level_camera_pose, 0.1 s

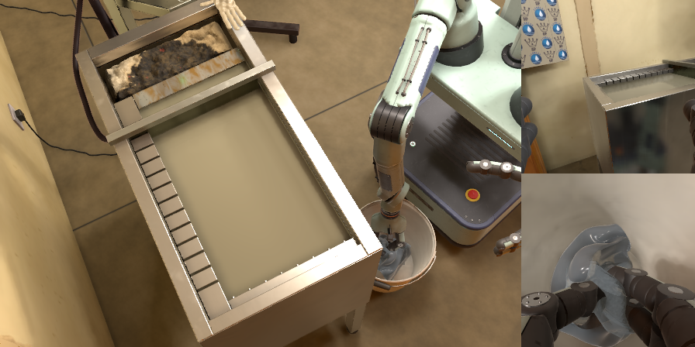R 226 1991 662, -5 93 -37, -99 0 13, 0, tips 0 -9 177, 15 4 179, -15 5 178. L 351 1166 473, -99 7 -14, -14 5 99, 152, tips 0 92 177, 15 -91 178, -15 -91 178. Camera 2170, -9 90 44, 100 10 0
R557998416495593463401500513000t500500500i500500500m500500500 L588792368401507486486505599152t500500500i500500500m500500500

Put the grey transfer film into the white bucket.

R557999416495593463401500513001t500527484i500478488m500477488 L588791368401507486486505599152
